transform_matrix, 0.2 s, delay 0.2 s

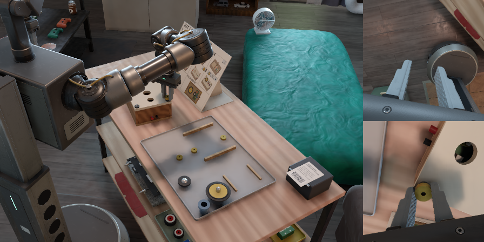R 502 -271 918, 0 0 -100, 3 100 0, 23. L 402 399 1052, 0 0 -100, -3 -100 0, 36. Base. Camera -653 -958 1892, 68 36 -64, 48 -88 1
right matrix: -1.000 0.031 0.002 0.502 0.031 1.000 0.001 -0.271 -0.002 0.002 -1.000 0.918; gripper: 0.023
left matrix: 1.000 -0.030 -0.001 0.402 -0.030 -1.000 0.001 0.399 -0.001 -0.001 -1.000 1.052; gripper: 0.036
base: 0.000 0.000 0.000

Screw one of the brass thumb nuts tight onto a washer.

right matrix: -0.994 0.105 0.002 0.502 0.105 0.994 0.002 -0.271 -0.002 0.002 -1.000 0.918; gripper: 0.038
left matrix: 1.000 -0.030 -0.002 0.402 -0.030 -1.000 0.001 0.399 -0.002 -0.001 -1.000 1.052
